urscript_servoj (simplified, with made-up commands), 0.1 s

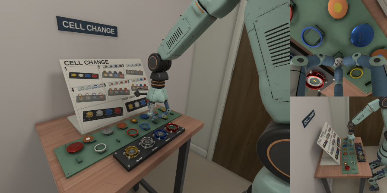R joints 6 5 116 2 47 68, 385 -37 891, 1 0 -100, 26 -97 0, 18, tips 0 -18 133, 15 9 133, -14 8 133. Torso joints 155. Base. Camera 27 396 1179, 67 -67 -31, -70 -71 3
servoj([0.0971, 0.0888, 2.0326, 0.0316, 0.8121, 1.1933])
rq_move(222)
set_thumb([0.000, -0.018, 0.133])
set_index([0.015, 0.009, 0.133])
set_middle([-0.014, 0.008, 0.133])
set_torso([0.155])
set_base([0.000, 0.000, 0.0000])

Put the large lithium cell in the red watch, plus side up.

servoj([0.0949, 0.0651, 2.0391, 0.0234, 0.8307, 0.8873])
rq_move(248)
set_thumb([0.000, -0.016, 0.132])
set_index([0.013, 0.007, 0.132])
set_middle([-0.012, 0.007, 0.131])
set_base([0.000, 0.000, 0.0001])
